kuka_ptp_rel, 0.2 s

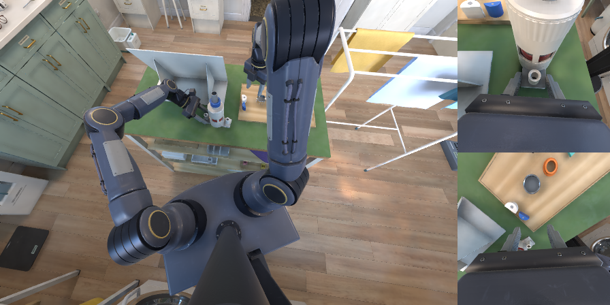R joints -27 37 -53 90 11 60 42, 491 -311 165, -1 0 -100, -90 -44 1, 56. L joints 6 81 37 56 -16 69 -102, 524 -72 18, -39 -59 -70, -83 55 0, 51. Torso joints 529. Base. Camera 28 -20 698, 36 -13 -92, -34 -94 0

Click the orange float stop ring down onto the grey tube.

R: PTP_REL {A1 7.18, A2 1.28, A3 0.94, A4 -1.58, A5 1.90, A6 -1.83, A7 -3.28}
L: GRIP(41.3)
